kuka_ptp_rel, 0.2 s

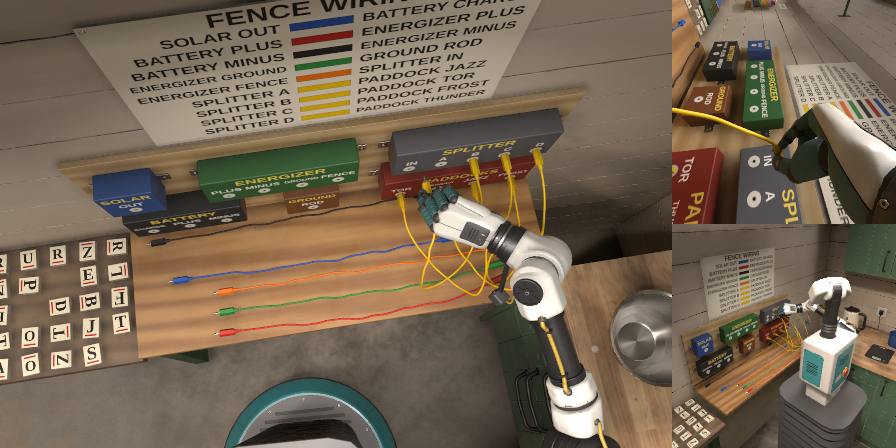R joints 19 64 110 115 -45 -88, 538 -301 294, 82 26 -50, -2 90 43, 2, tips 14 35 124, 16 60 125, 7 45 64, -10 43 57, -22 41 52. Torso joints 429. Base. Camera 223 -107 1293, 27 -2 -96, -10 -100 0

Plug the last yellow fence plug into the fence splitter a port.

PTP_REL {A1 -2.82, A2 1.24, A3 -4.60, A4 5.84, A5 2.02, A6 -5.01}
GRIP(0.0)
SET_middle({middle_x 0.0, middle_y 0.0, middle_z 1.1})
